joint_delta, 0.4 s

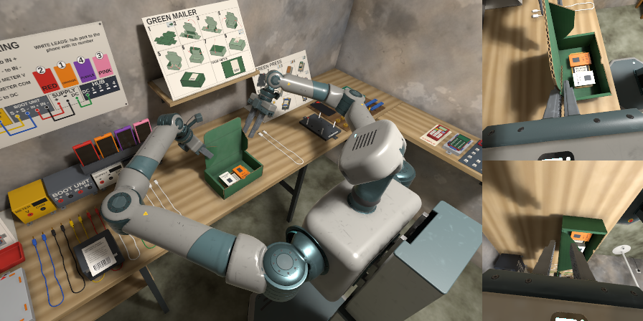R joints 87 42 -75 90 -70 80 -41, 656 -146 158, -3 53 -85, -100 0 3, 34. L joints 92 35 -85 91 112 -71 -36, 653 69 148, -3 -53 -85, -100 0 3, 6. Torso joints 599. Base. Camera -64 485 951, 54 -45 -71, -62 -78 2

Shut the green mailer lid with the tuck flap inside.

R612392450399483592535466 L503500501501500498503494 T498 B500500500
